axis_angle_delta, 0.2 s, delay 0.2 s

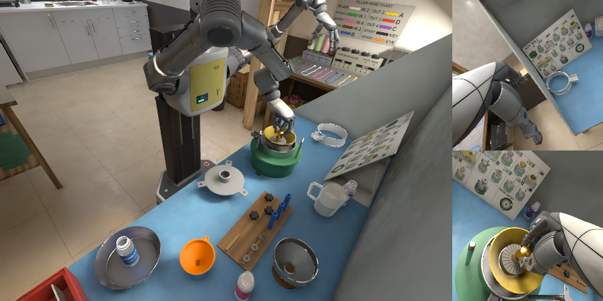R 510 54 957, 1 1 -100, 100 0 1, 17, tips 16 33 134, 26 67 135, 7 65 135, -12 47 60. L 386 555 1196, 0 0 -100, -100 0 0, 104, tips 9 10 133, 25 -112 135, 7 -113 135, -11 -113 131. Base. Camera 812 -668 1464, -48 59 -65, 74 67 7

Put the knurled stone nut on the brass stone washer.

right position: 0.0 0.0 -0.3; rotation: -0.01 0.01 -1.00 3.5; gripper: 0.2; thumb: 0.1 3.0 -1.2; index: -0.3 -1.8 -0.7; middle: -0.1 -1.4 -0.6; ring: 0.0 -0.1 0.0
left position: 0.0 0.0 0.0; rotation: 1.00 0.01 -0.02 0.1
base: 0.0 0.0 0.0
